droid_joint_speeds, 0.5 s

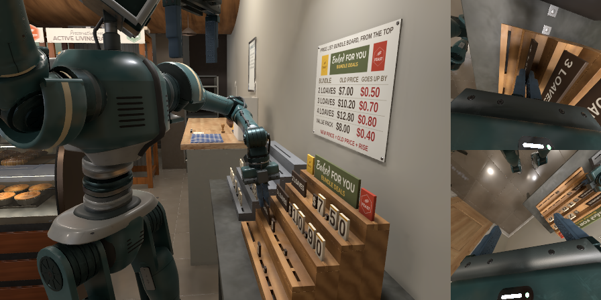R joints 144 29 -97 104 -39 98 -104, 301 -81 1343, 0 0 -100, 0 100 0, 110. L joints 39 76 -67 133 55 -75 -1, 318 292 927, 15 2 -99, 86 50 14, 5. Torso joints 492. Base. Camera 571 -542 1288, -41 89 -22, 91 42 0

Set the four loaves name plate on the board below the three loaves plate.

[0.00, 0.00, 0.00, 0.00, 0.00, 0.00, 0.00, 0.00, 0.05, -0.10, 0.02, -0.20, 0.26, -0.09, -0.18, 1.00, 0.000, 0.000, 0.000, 0.000]
